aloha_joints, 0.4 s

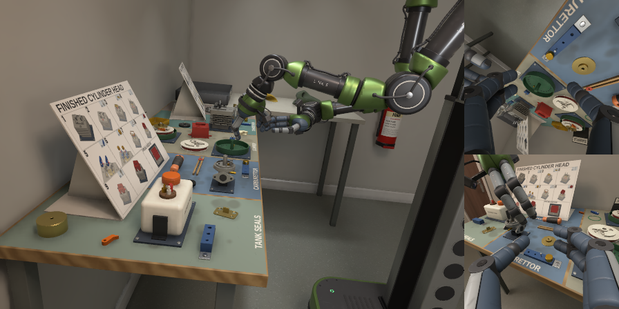R joints 2 -11 85 88 -70 -10, 522 -62 145, 87 48 -15, 49 -87 3, 33, tips 0 -26 145, 12 25 147, -12 24 147. L joints -15 16 84 -2 -71 -121, 598 15 147, -4 -53 -85, 80 49 -34, 70, tips 0 45 146, 12 -41 146, -12 -42 147. Torso joints 796. Base. Camera 607 1033 426, 4 -94 -34, -99 -7 9
[-0.254, 0.280, 1.468, -0.035, -1.232, -2.107, 0.55, 0.000, 0.045, 0.146, 0.012, -0.041, 0.146, -0.012, -0.042, 0.147, 0.034, -0.198, 1.487, 1.527, -1.221, -0.182, 0.26, 0.000, -0.026, 0.145, 0.012, 0.025, 0.147, -0.012, 0.024, 0.147, 0.796, 0.000, 0.000, 0.000]

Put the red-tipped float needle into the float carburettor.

[-0.267, 0.286, 1.445, -0.043, -1.214, -2.091, 0.44, 0.000, 0.037, 0.146, 0.012, -0.034, 0.146, -0.012, -0.034, 0.147, 0.034, -0.198, 1.487, 1.527, -1.221, -0.182, 0.26, 0.000, -0.026, 0.145, 0.012, 0.025, 0.147, -0.012, 0.024, 0.147, 0.796, 0.000, 0.000, 0.000]
